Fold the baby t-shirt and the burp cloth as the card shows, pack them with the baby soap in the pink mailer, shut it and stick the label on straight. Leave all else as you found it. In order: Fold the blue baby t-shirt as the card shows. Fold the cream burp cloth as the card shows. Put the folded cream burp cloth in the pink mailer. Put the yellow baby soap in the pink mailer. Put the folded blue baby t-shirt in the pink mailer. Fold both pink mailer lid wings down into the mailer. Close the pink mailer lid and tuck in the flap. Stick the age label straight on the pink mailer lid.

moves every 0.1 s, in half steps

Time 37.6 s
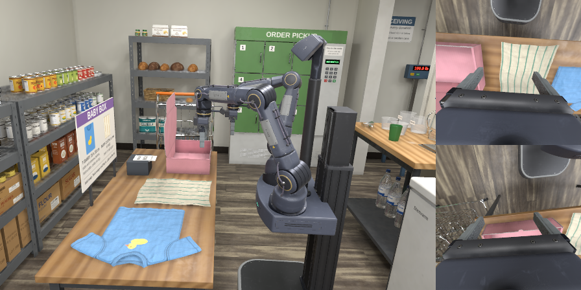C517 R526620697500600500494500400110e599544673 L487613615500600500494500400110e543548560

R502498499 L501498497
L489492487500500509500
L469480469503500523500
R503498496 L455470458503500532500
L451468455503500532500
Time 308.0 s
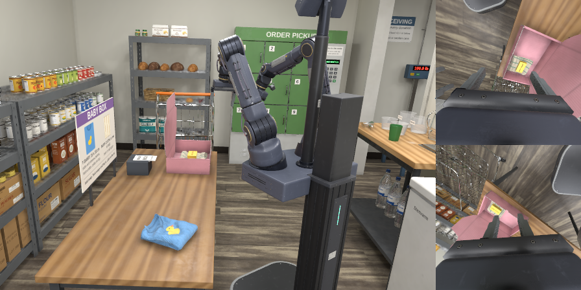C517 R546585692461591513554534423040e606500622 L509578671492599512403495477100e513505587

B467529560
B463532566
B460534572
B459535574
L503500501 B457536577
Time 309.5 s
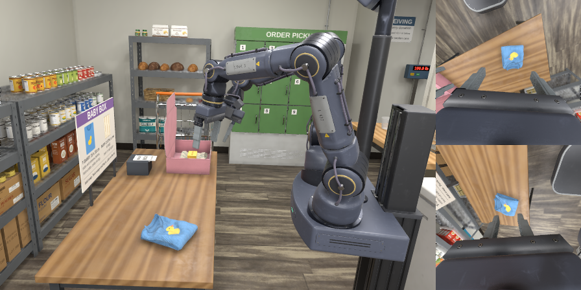C517 R502585538464591481593534488040e593501536 L491578496486599503451496413100e554505446

B479519540
B484515530
B489511521
B494506512
hold
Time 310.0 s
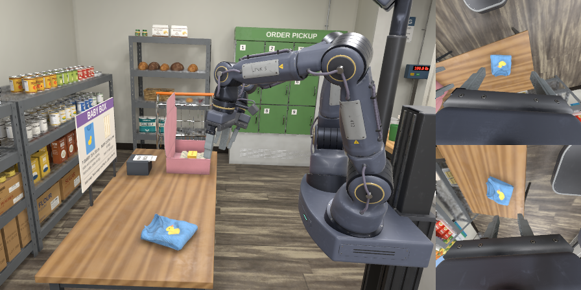C517 R505585521466591478594534496040e596501526 L498578478486599502459496409100e567505431

hold
hold
hold
hold
R503500501 L503500501
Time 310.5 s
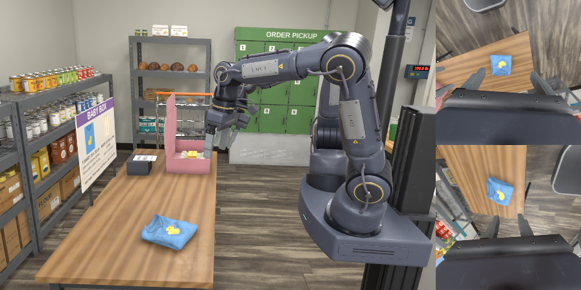C517 R504585521466591477594534496040e596501526 L498578479486599501459495409100e567505431

R501510502e497510499 L501510502e498510501
R503522501e497524499 L503522501e498524501
R503532501e500536500 L502532499e500536500
R502542499e498542501 L502542499e500542500
R502550499e495544498 L503550501e498544501
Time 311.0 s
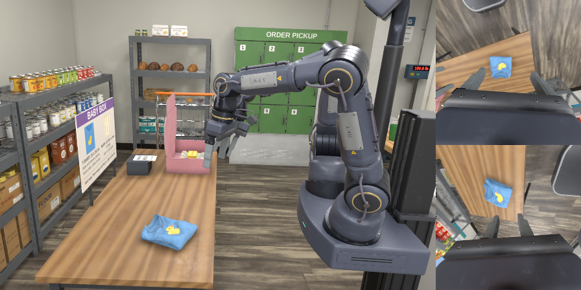C517 R504593521466591477594534496040e596507526 L498585479486599501458495409100e567512431

R503550501e495544498 L503550501e496544500
R503542501e497542499 L503542501e497542499
R503538501e498540501 L503536501e500540500
R503540501e498542501 L503538501e500540500
R503540501e497542499 L501540502e498542501
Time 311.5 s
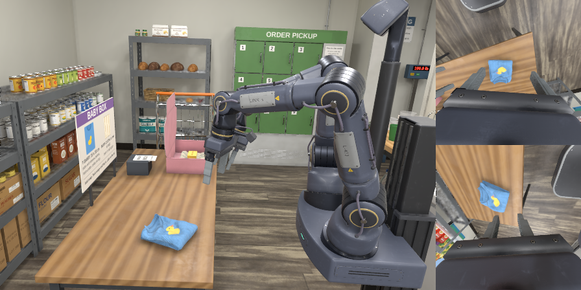C517 R504605521466591477594534496040e595519526 L498598479486599501459495409100e567523431

R503540501e499542498 L500540500e498542501
R503540501e499542498 L502540499e500542500
R502538499e498540501 L503538501e500540500
R502536499e498540501 L503538501e500540500
R501538502e499542498 L503538501e498540501
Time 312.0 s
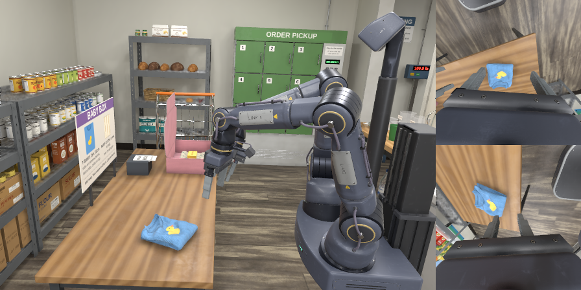C517 R504618521466591477594534496040e595530526 L498610479486599501458495409100e567535431

R503536501e499540498 L503536501e500540500
R503538501e500540500 L503536501e500540500
R503536501e500540500 L502534499e500540500
R502530499e503540501 L502530499e500540500
R502520499e503532501 L503520501e500534500
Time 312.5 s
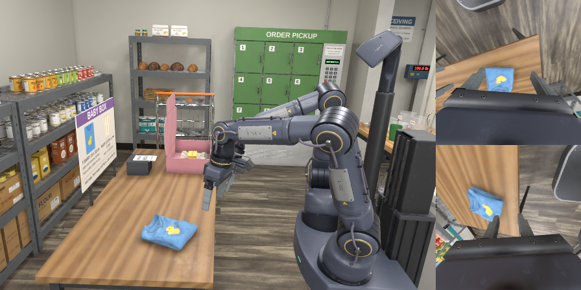C517 R504627521466591477594534495040e596541526 L498620479486599501459495409100e567546431

L503508501e500516500
hold
hold
hold
hold
R510516511500500509508 L476520519500500496495
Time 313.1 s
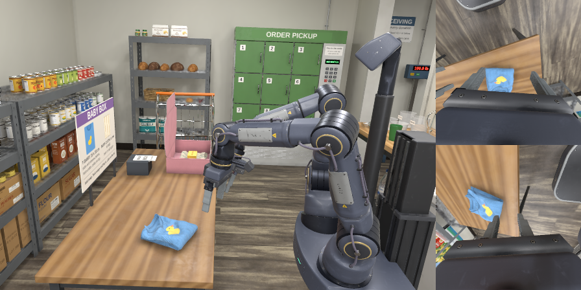C517 R504628521466591477594534496040e596543526 L498620479486599501459495409100e567548431

R520530522500498518515 L449538536498500492490
R522534527501498520500 L437546544498498492500
R524534526502498521523 L438546546500498491485
R524534526502498521500 L441544543500500491500
R523534524499498521516 L439544544498500492495
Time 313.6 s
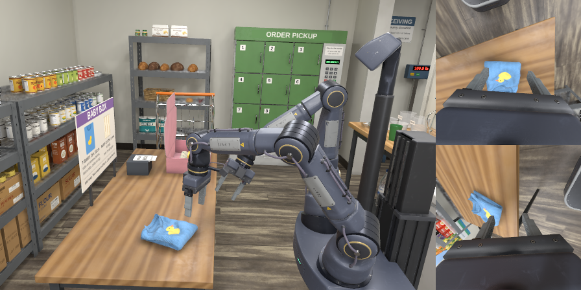C517 R510637528450584477586551498063e601540539 L482632490495600501459498409085e547559444

R523534524499498521500 L439544544498500492500
R525534523501498520504 L444544541501500493500
R516524514502500513500 L465532524501500497500
R509514505502500508500 L485520510
R505510497501500506500 L496514502
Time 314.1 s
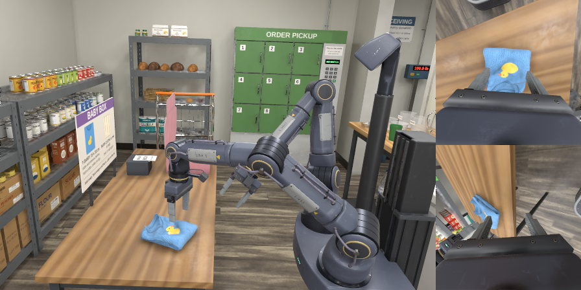C517 R514644532439576477578562498074e599541563 L470642498500600500459500409080e534572455

R503510501501500506500 L496516502
R502510499501500506500 L496516502
R502512499502500508503 L495522503
R504520498501500511500 L491532504
R505526497498500514506e453522536 L487542506
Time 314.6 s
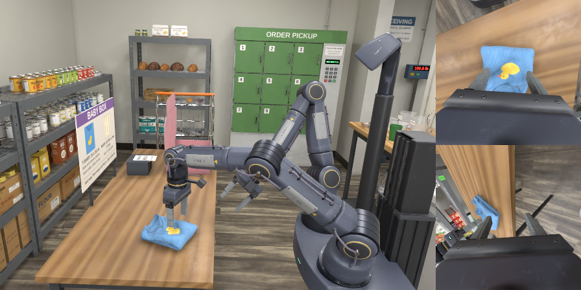C517 R515649533433571478573568499074e593545573 L468648499500600500459500409080e532575457

R505528497499500516500e445528538 L486544507
R504526496501498515504e442532536 L489538505
R504524494500498513500e440538541 L496530502
R502522495499500512503e442548549 L502520499
R502524495501500511500e440560559 L503520501
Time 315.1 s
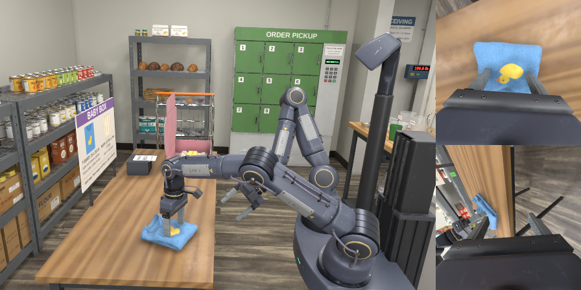C517 R515656532425562477564577499087e578554584 L465658501500600500459500409080e529580458

R502524495501500511503e440576568 L502520499
R500522496501500511500e444596581 L502520499
R501514497500500509500e461586571 L502514499
Re482546536 L502506499
hold
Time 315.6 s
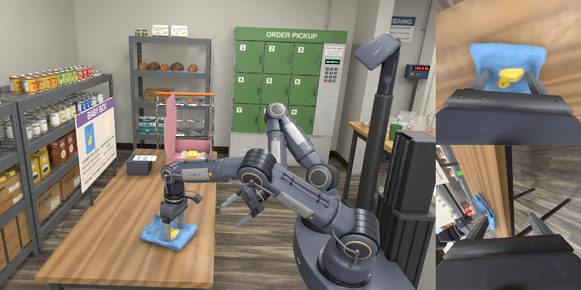C517 R515661531420556477557582499090e567573600 L465662501500600500459500409080e528581459

hold
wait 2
L502502499
L502504499
L502506499
hold
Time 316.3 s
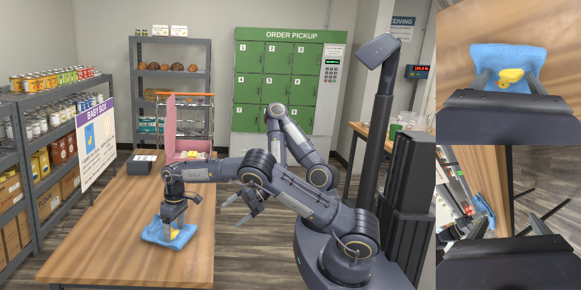C517 R515661531420556477557582499090e566573600 L465663501500600500459500409080e528582459

hold
L502504499
hold
L504504498500510500500
L504504500500522500500
L504504500499528498500
L506504499499528498500
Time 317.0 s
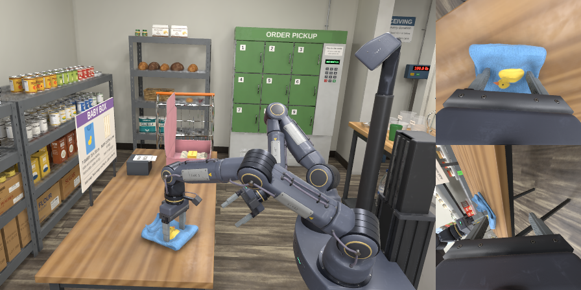C517 R515661531420556477557582499090e566573600 L465663501500600500447500415080e528582458

L506504499500528500500
L504504500500530500500
L504504500500530500500
L506504499500530500500
L506504499500528500500
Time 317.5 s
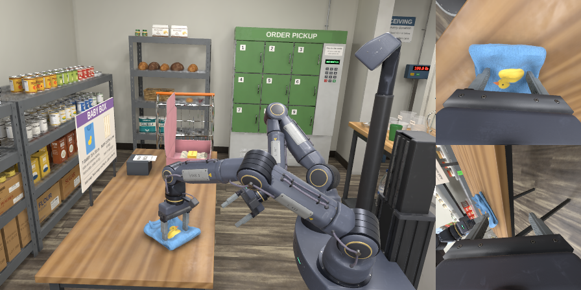C517 R515661531420556477557582499090e566573600 L466663501499600500427500432080e527582457

L504504500499528498500
L504504500499530498500
L506504499500530500500
L506504499500528500500
L504504500500528500500
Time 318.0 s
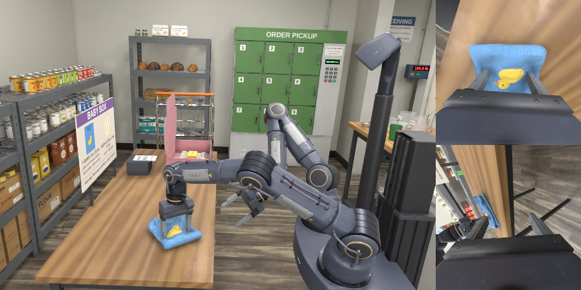C517 R515661531420556477557582499090e566573600 L467663501500600500412500453080e527582456

L504504498500528500500
L505504497500530500500
L506504499500530500500
L504504500499526498500
L504504498499518498500
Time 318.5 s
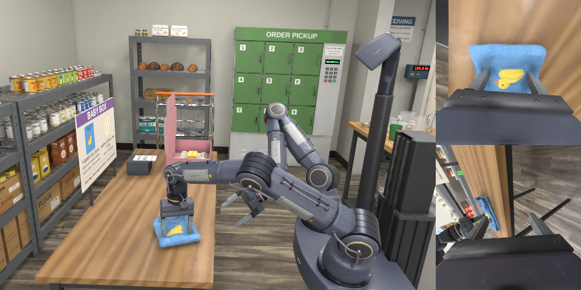C517 R515661531420556477557582499090e566573600 L467663502500600500403500477080e527583455

L504504498
hold
hold
L504504500500512500500
L504504500500524500500
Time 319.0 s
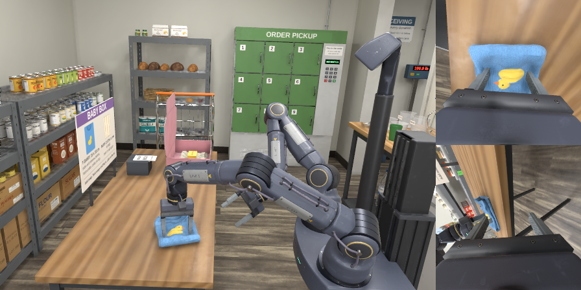C517 R515661531420556477557582499090e566573600 L468663502500600500401500483080e527583455

L504504500500528500500
L506504499500528500500
L506504499500530500500
L506504499500530500500
L504504500500528500500
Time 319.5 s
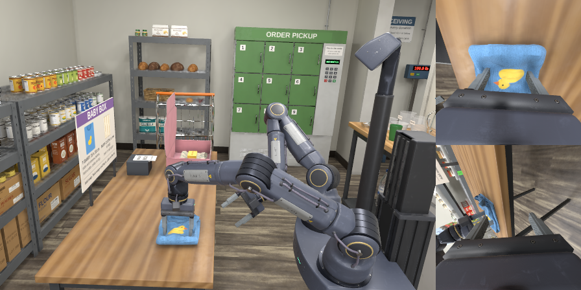C517 R515661531420556477557582499090e566573600 L468663502500600500400500506080e527583454

L504504498500528500500
L504504498499530498500
L505504497499530498500e494512492
L504504500500530500500
L506504499500528500500
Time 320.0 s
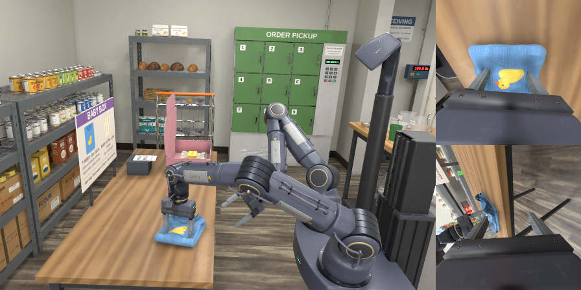C517 R515661531420556477557582499090e567573600 L469663502500600500406500535080e526584452

L506504499500528500500
L504504500500528500500
L504504500500530500500
L505504497500530500500
L505504497500528500500
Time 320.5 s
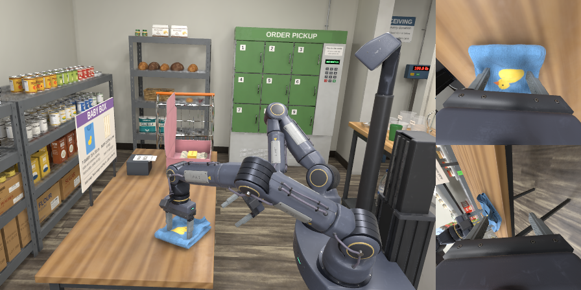C517 R515661531420556477557582499090e567573600 L470663503500600500418500558080e526585451

L504504500500530500500
L504504500499530498500
L506504499500528500500
L505504497500528500500
L504504498500530500500
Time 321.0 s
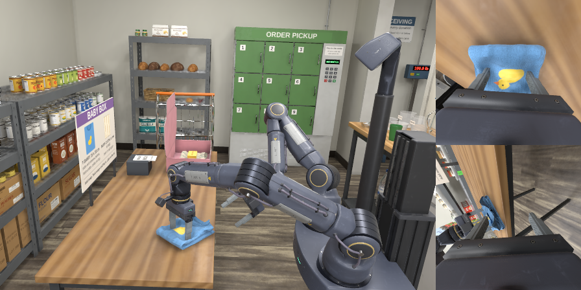C517 R515661531420556477557582499090e567573600 L470663503500600500436500577080e525585450

L504504498500530500500
L504504500500528500500
L504504500500528500500
L506504499500530500500
L505504497500530500500
